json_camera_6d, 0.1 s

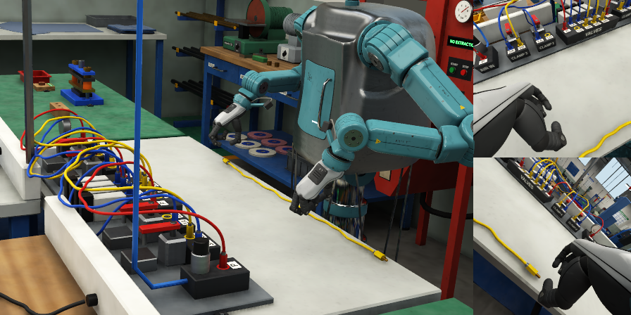R -36 -33 2227, -6 96 28, -89 8 -46, 16, tips 17 25 107, 17 69 108, 7 44 74. L 177 116 1652, 12 66 75, 81 -50 31, 16, tips 17 -25 106, 17 -69 107, 6 -43 74. Base. Camera 633, 6 -96 -28
{"right": {"position": [-0.036, -0.033, 2.227], "rotation": [0.460, 0.270, -0.846, -0.886, 0.080, -0.457], "gripper": 0.016, "thumb": [0.017, 0.025, 0.107], "index": [0.017, 0.069, 0.108], "middle": [0.007, 0.044, 0.074]}, "left": {"position": [0.177, 0.116, 1.652], "rotation": [-0.576, -0.566, 0.589, 0.809, -0.499, 0.311], "gripper": 0.016, "thumb": [0.017, -0.025, 0.106], "index": [0.017, -0.069, 0.107], "middle": [0.006, -0.043, 0.074]}, "base": [0.000, 0.000, 0.000]}

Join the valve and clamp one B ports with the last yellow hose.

{"right": {"position": [-0.036, -0.034, 2.227], "rotation": [0.460, 0.271, -0.846, -0.886, 0.080, -0.456], "gripper": 0.017, "thumb": [0.017, 0.025, 0.107], "index": [0.017, 0.069, 0.108], "middle": [0.007, 0.044, 0.075]}, "left": {"position": [0.188, 0.122, 1.624], "rotation": [-0.481, -0.589, 0.650, 0.876, -0.344, 0.337], "gripper": 0.016, "thumb": [0.017, -0.025, 0.106], "index": [0.017, -0.069, 0.107], "middle": [0.007, -0.043, 0.075]}, "base": [0.000, 0.000, 0.000]}
